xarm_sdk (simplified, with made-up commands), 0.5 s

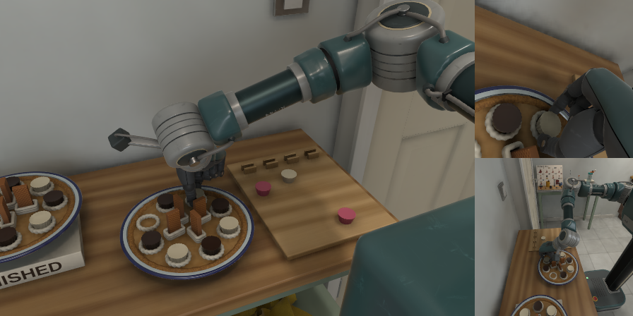R 573 64 51, 3 -2 -100, 87 -49 3, 14, tips 15 26 124, 15 65 126, 7 45 63, -10 43 56, -22 42 51. Base. Camera 0 232 528, 76 -33 -56, -40 -92 0
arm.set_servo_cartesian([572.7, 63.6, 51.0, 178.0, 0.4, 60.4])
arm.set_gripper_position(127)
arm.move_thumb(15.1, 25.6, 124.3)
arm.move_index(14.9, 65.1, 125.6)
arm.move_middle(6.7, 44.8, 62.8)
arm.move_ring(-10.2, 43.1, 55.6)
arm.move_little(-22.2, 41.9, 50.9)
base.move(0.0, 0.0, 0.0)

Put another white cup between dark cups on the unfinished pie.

arm.set_servo_cartesian([572.8, 63.4, 50.5, 178.0, 0.4, 60.4])
arm.set_gripper_position(154)
arm.move_thumb(15.0, 23.3, 124.4)
arm.move_index(14.8, 66.7, 125.8)
arm.move_middle(6.6, 44.9, 62.8)
arm.move_ring(-10.3, 43.4, 55.4)
arm.move_little(-21.8, 41.9, 51.1)
